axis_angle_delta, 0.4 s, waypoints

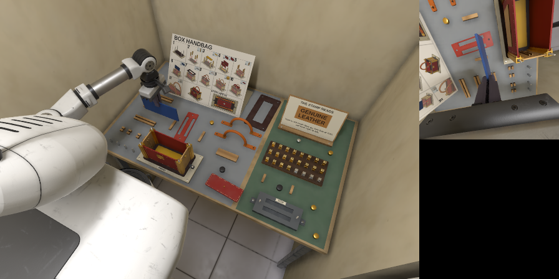R 669 240 198, 1 0 -100, -100 0 -1, 3. Base. Camera 142 -304 1007, 47 27 -84, 44 -89 -4

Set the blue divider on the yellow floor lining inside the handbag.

position: -11.5 -8.9 4.1; rotation: -0.70 0.72 -0.02 0.5; gripper: 0.0
base: 0.0 0.0 0.0
